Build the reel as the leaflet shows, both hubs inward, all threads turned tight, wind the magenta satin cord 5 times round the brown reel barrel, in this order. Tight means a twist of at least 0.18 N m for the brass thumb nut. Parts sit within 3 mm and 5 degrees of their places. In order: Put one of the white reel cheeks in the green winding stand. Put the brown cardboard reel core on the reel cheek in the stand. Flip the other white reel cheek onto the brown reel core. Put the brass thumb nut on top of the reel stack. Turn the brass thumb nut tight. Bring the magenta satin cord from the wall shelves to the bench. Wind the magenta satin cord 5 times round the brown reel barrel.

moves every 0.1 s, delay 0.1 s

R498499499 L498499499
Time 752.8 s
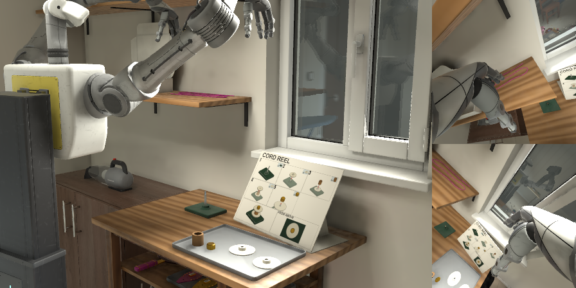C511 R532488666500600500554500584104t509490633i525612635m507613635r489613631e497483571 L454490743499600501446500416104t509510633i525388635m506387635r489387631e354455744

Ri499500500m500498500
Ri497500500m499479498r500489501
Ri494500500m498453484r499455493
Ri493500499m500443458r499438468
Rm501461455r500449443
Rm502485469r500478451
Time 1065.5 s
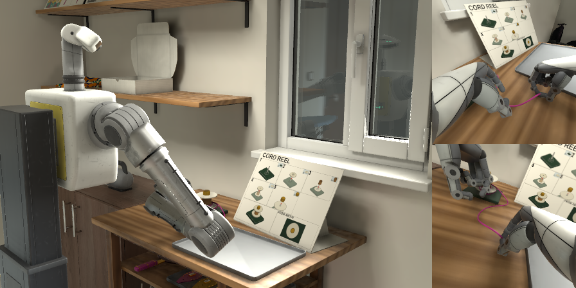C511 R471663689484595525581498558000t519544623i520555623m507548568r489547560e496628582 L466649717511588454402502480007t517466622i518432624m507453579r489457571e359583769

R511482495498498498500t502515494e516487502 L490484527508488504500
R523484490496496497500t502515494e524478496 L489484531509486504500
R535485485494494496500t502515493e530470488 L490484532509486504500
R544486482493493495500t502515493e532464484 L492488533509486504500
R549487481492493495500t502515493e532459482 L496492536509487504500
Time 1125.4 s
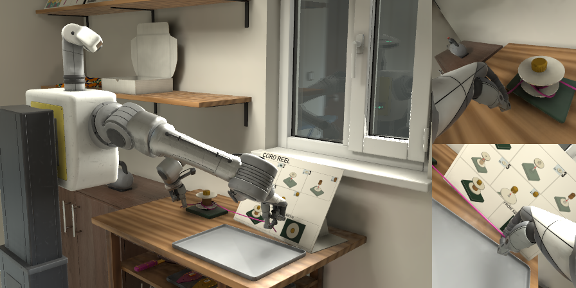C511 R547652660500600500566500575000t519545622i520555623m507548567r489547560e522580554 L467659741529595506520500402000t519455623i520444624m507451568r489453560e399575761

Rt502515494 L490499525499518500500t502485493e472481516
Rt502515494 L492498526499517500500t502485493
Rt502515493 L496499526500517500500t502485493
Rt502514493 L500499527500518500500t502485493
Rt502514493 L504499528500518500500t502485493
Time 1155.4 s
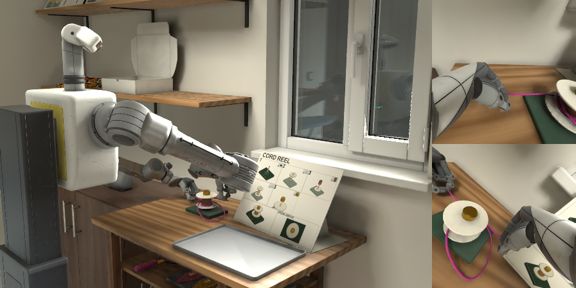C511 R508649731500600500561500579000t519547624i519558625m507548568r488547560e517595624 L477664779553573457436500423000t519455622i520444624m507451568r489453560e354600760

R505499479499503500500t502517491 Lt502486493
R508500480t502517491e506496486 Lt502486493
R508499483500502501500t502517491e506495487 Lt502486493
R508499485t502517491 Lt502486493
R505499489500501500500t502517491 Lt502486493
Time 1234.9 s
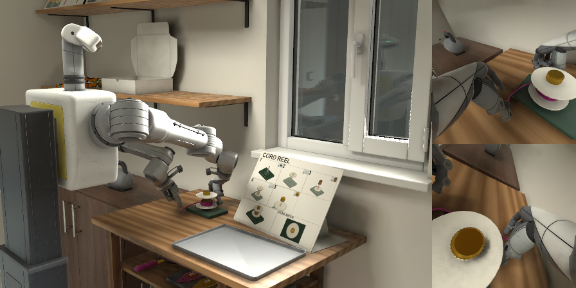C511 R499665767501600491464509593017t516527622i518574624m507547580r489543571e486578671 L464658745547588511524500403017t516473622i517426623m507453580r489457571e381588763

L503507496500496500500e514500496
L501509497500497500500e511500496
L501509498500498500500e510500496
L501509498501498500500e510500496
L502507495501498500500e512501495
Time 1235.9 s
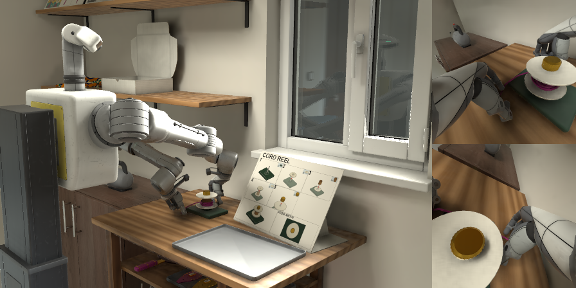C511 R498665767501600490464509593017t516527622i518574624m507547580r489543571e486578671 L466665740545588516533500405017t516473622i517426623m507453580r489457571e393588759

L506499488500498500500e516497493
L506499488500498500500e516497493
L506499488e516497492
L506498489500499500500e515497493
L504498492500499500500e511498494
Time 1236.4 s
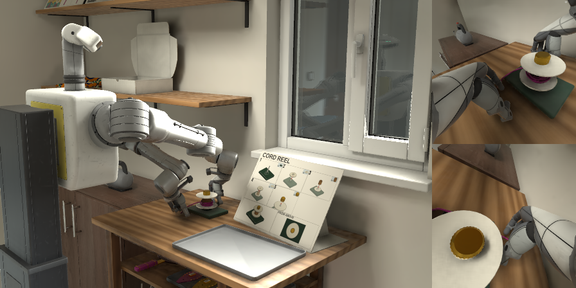C511 R498665767501600491464509593017t516527622i518574624m507547580r489543571e486578671 L470665733545588517536500407017t516473622i517426623m507453580r489457571e403586755

hold
L500499499
hold
L500499499
L499495500500500502500e504492502
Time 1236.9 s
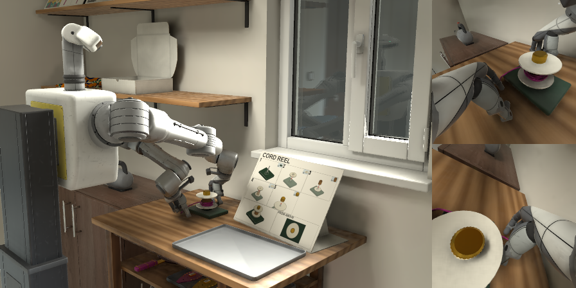C511 R498665767501600491464509593017t516527622i518574624m507547580r489543571e486578671 L470665733545588517536500407017t516473622i517426623m507453580r489457571e404586754

L496489502499501504500e506481505
L494487507498502504500e505473508
L493491512498501504500e502472509
L493495516499501504500e498480508
L493497517499501503500e493487508
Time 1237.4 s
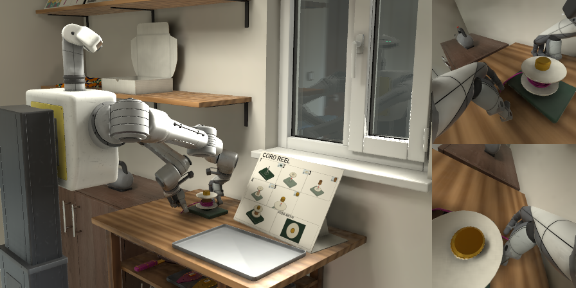C511 R498665767501600491464509593017t516527622i518574624m507547580r489543571e486578671 L467661738539591514534500406017t516473622i517426623m507453580r489457571e405574758

L493501515499501503500e491494507
L495502512499501503500
L498505507499500503500
L500507503499500503500
L501508501
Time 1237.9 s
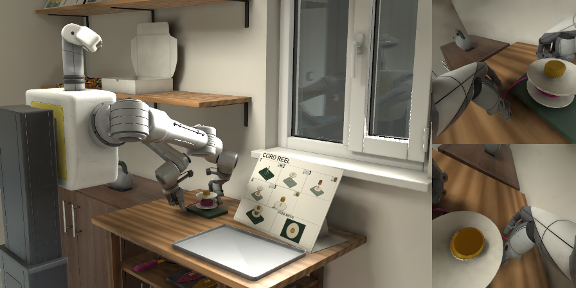C511 R498665767501600490464509593017t516527622i518574624m507547580r489543571e486578671 L465663744535593512533500406017t516473622i517426623m507453580r489457571e402572761

L501508500500500502500
L501505497500499502500
L502501492
L503499490
L503499490500499500500
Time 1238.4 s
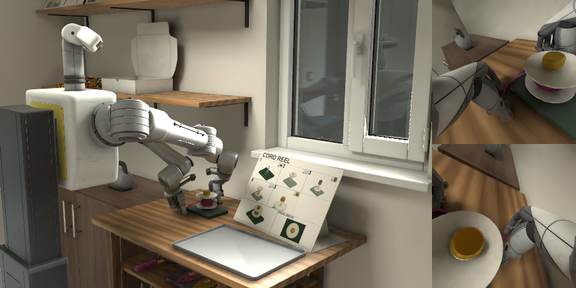C511 R498665767501600490464509593017t516527622i518574624m507547580r489543571e486578671 L466666742532594512534500406017t516473622i517426623m507453580r489457571e405574758

L503499490
L503499490500499500500
L504499490500499499500
L505500490500499499500
L505500490501499499500
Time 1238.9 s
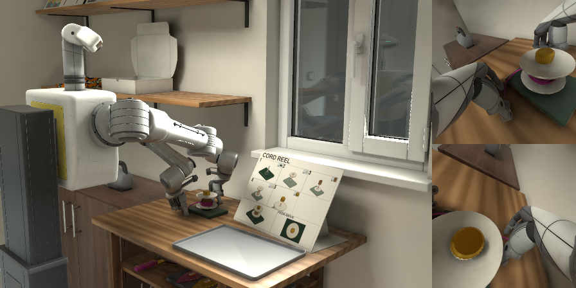C511 R498665767501600491464509593017t516527622i518574624m507547580r489543571e486578671 L468666737533594512536500407017t516473622i517426623m507453580r489457571e408576756

L505499490501498499500
L505499490
L505499491500499499500
L503499494
hold
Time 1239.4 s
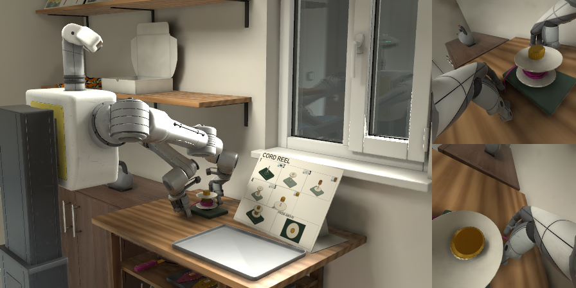C511 R499665767501600491464509593017t516527622i518574624m507547580r489543571e486578671 L471666733534593514538500408017t516473622i517426623m507453580r489457571e411578753

hold
L497499503
L494499507500501501500
L493498508500502501500
L493498508500502501500
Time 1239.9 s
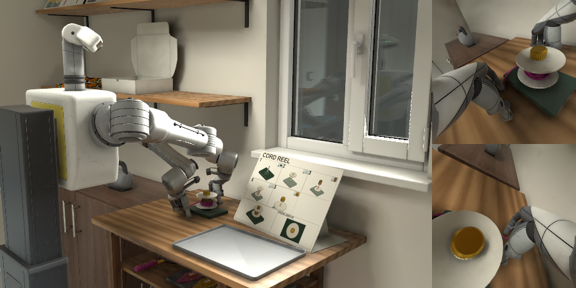C511 R499665767501600491464509593017t516527622i518574624m507547580r489543571e486578671 L470666735533593513537500407017t516473622i517426623m507453580r489457571e410577754

L493498508
L494498509500502501500
L494498510500503499500
L494498510500503498500
L493497510501503497500
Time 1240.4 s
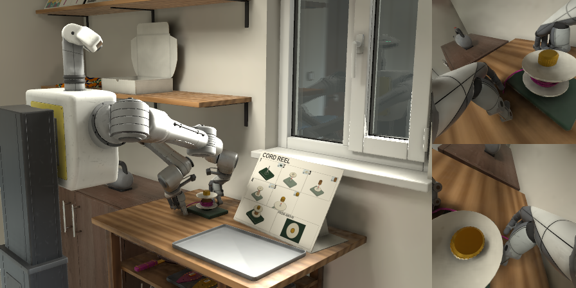C511 R499665767501600491464509593017t516527622i518574624m507547580r489543571e486578671 L466666741534593512533500405017t516473622i517426623m507453580r489457571e404574759

L495496509502504496500
L497494507502506495500
L499491505502508493500
L501489505502510491500
L503490505502512490500
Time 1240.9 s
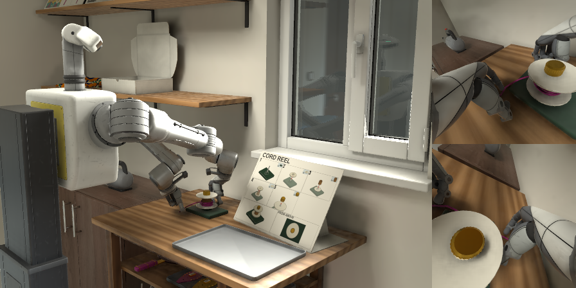C511 R499665767501600491464509593017t516527622i518574624m507547580r489543571e486578671 L465662745546588509520500402017t516473622i517426623m507453580r489457571e398570763

L507493505501512493500
L510498506500512497500
L512500507500512500500
L512501506500511500500
L510501503500508500500
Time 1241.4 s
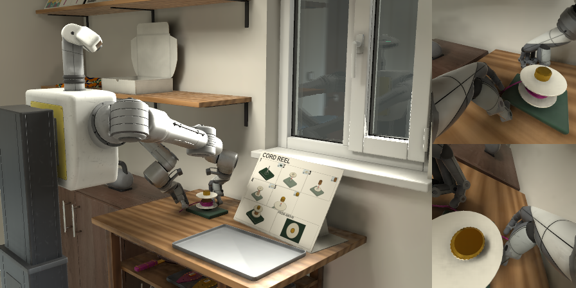C511 R498665767501600491464509593017t516527622i518574624m507547580r489543571e486578671 L470661748552585500500500400017t516473622i517426623m507453580r489457571e394566766

L507500499500504500500
L504500494500498500500
L501500490500493500500
L499500487500492500500
L499499487501491500500
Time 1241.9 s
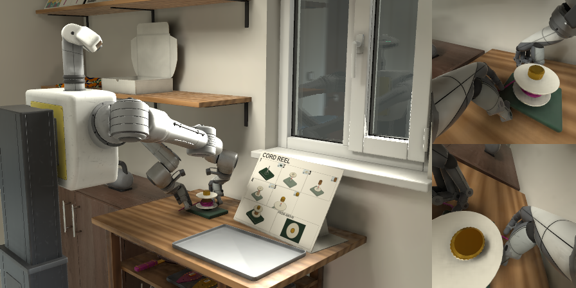C511 R498665767501600490464509593017t516527622i518574624m507547580r489543571e486578671 L473662747552585500501500400017t516473622i517426623m507453580r489457571e395566765

L500499487501490500500
L501500488500489500500
L502500488500489500500
L502500488501489500500
L502500488501489500500
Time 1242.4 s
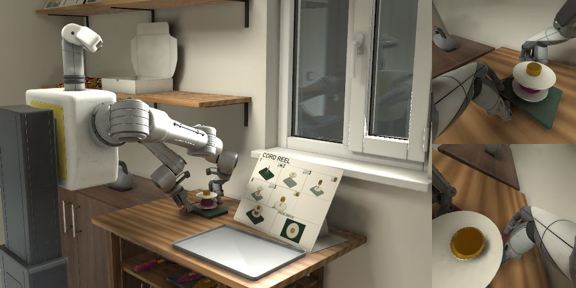C511 R498665767501600490464509593017t516527622i518574624m507547580r489543571e486578671 L473662741551585512522500402017t516473622i517426623m507453580r489457571e403573759

L503500489500489500500e517508487
L504500490500491500500e518501488
L504500489500494500500e518499488
L504500489500494500500e516500489
L505500490500494500500e515500489
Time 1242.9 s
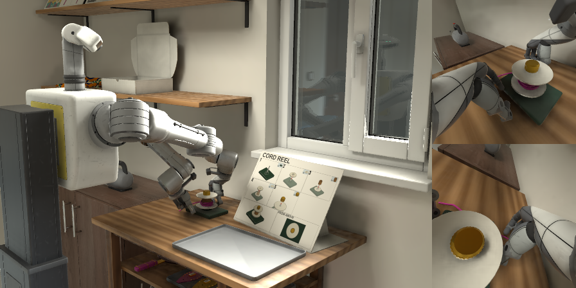C511 R498665767501600490464509593017t516527622i518574624m507547580r489543571e486578671 L475662736549585518536500407017t516473622i517426623m507453580r489457571e411575755

L505500491501495500500e515500488
L504500491501495501500e513501489
Le508499494
L500499498500499500500
hold
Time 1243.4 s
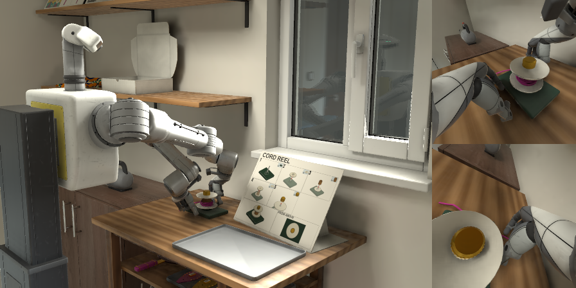C511 R499665767501600491464509593017t516527622i518574624m507547580r489543571e486578671 L477663733547585523543501410017t516473622i517426623m507453580r489457571e418575749

L499499499
L499498499
L498493499499501501500
L495487500498501503500t500498500i500501500
L492486502498501504500t500499500
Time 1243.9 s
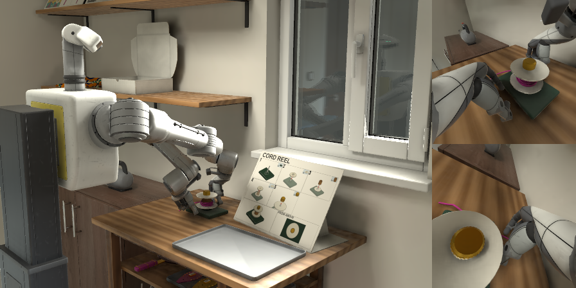C511 R499665767501600491464509593017t516527622i518574624m507547580r489543571e486578671 L476660733545587521542500409017t516472622i517426623m507453580r489457571e417572751

L491488505498502505500t500496499i500504499m500500499r500500499
L489492509498502506500t500498500i500501500m499500500r500499500
L486496514497502507500t500499500
L485499516497502508500t500494499i501505499m500500499r500500499
L485499516497502508500t500499500i500501500m500500501r500501500
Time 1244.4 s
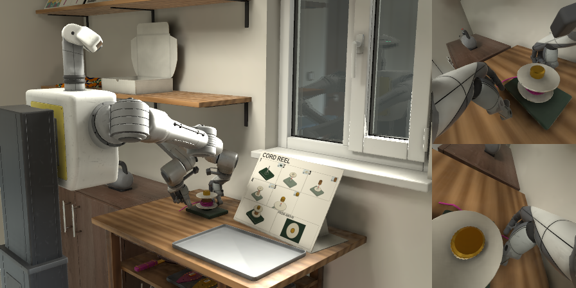C511 R499665767501600491464509593017t516527622i518574624m507547580r489543571e486578671 L469657739536592515539500408012t517469622i518429623m506453580r489456571e411566757

L485498516497502507500t500498500i500502500m500500501
L485497516497502507500t500502501i500500501r500500501
L487498515497502507500t500501500
L489499512498502506500
L493499506499501504500
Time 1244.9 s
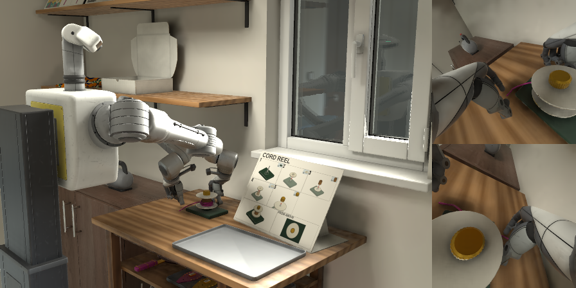C511 R498665767501600491464509593017t516527622i518574624m507547580r489543571e486578671 L461657747524597509535500406010t517468622i518430624m506453580r489457571e404561762

L497499501
hold
L500499499500500500500
Lt500499500i500502500
L501502502501499497500i500501499
L501506506502499494500t500496499i500505498m500500499r500500499
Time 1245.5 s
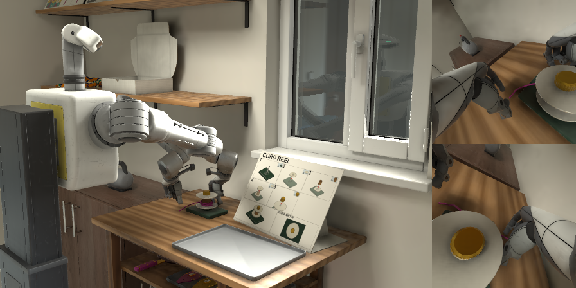C511 R498665767501600491464509593017t516527622i518574624m507547580r489543571e486578671 L461657748524597509535500406010t517468622i518431624m506453580r489457571e403561762

L502509508503499493500t500499500i500502500m501500500r500499500
L502510508503498493500t500499500i500501500m500500501r500500501
L502509507503498493500t500495499i501505499m500500499r500500499
L501507505502499495500t500500501i500501500m499500500r500501500
L501505501t500498500i500502500
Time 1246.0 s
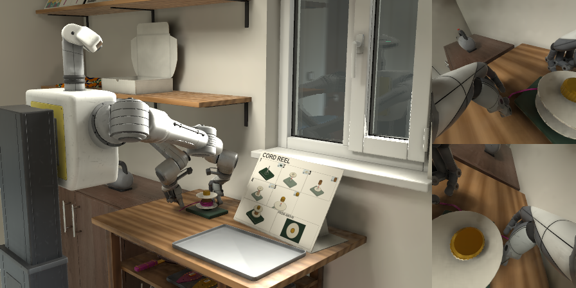C511 R498665767501600491464509593017t516527622i518574624m507547580r489543571e486578671 L462663753535593514538500407003t517464622i519436623m507453579r489457571e401566763

L500506499501500499500t500501501i500498501m500500501r500500501
L500506499t500501500i500499501
L500505499
L500503499
hold
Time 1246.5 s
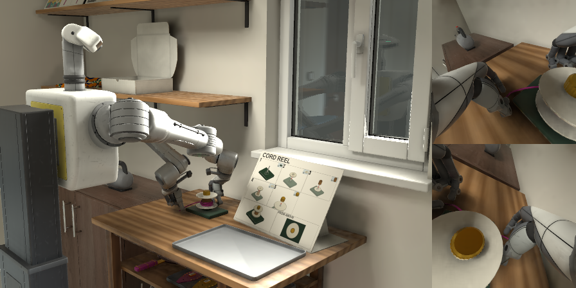C511 R499665767501600491464509593017t516527622i518574624m507547580r489543571e486578671 L463666753536592515538500407005t517465622i519434624m507453580r489457572e401568762

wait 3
Lt500499500i500502500
Lt501496500i500505500
Li500505500
Lt501496500i501506499
Lt501496500i501506499
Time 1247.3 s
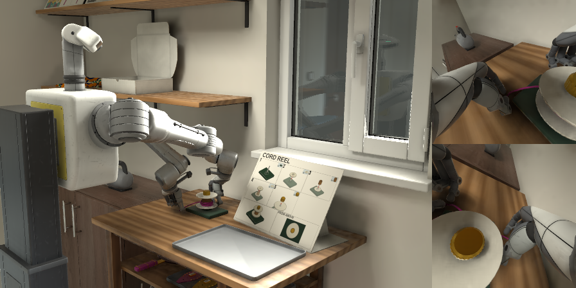C511 R498665767501600490464509593017t516527622i518574624m507547580r489543571e486578671 L463666753536592515538500407000t518462622i519438624m507453580r489457572e401568762

Lt501496500
Lt501496500i500504500
Lt501496500
Lt501495500i501504499
Lt501495500i501505499
Lt501494500
Lt501496498i500503498
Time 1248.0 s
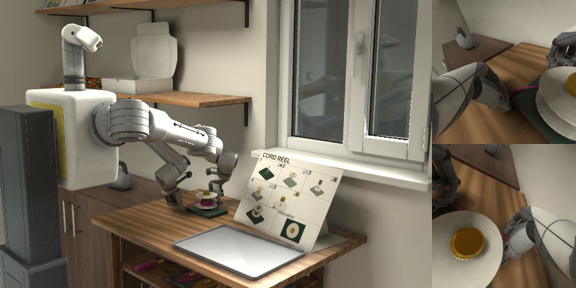C511 R498665767501600490464509593017t516527622i518574624m507547580r489543571e486578671 L463666753536592515538500407000t518456623i520444625m507453580r489457572e401568762

Lt501490495i501509494m500500498r500500498
L499498498t502485493i503514491m500500496r500500497
L498494498t502484493i503515491r500500497
L498490497500501499500t502484493m500500497r500500497
L498489496501502498500t502484493m500500497r500500497
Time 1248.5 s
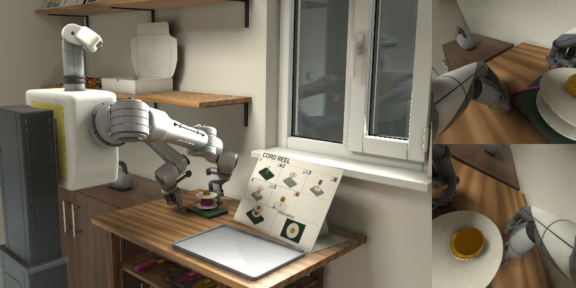C511 R498665767501600490464509593017t516527622i518574624m507547580r489543571e486578671 L462664753537592515537500407000t519455623i520444624m507453576r489457568e401567763

L498490494501502499500t502484492m500500497r500500497
L499493490501501499500t502485493m500500497r500500497
L501496486501499499500t502485493m500500497r500499497
L502498484501498499500t502485493m500500497r500499497
L503498484500497499500t501493497i501508496m500500497
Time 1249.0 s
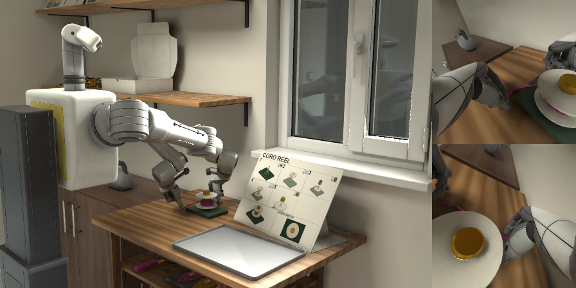C511 R498665767501600490464509593017t516527622i518574624m507547580r489543571e486578671 L462661748539591516537500407000t519454623i520444624m507453571r489456563e403566762

L503498484500498499500t501493497i501508495m500499499r500498499
L502498486501498499500t501492497i501509495r500499500
L500499491t501492496i501508495m500499499r500499499
Lt501496498i501503498m500499498r500499498
Lt501498499i501502499m500500502r500500501
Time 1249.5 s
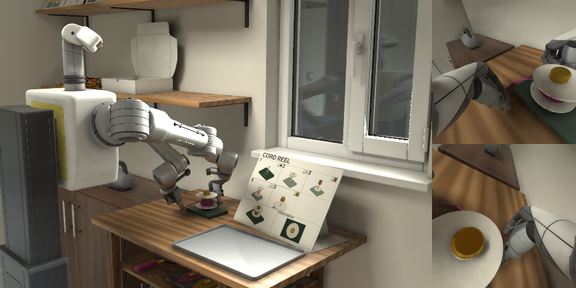C511 R499665767501600491464509593017t516527622i518574624m507547580r489543571e486578671 L463661743540590518540500408000t519455623i519444624m507452569r489454562e406568760

L500499499i501503498m500501504r500501504
L500499500i501503498m500500502
L500498504500500501500t500501499i500499499m500500502r500501503
L499498509499501503500t499507499i499493499m500499504r500501505
L498497511499501505500t498511500i498489500m500500507r500501506
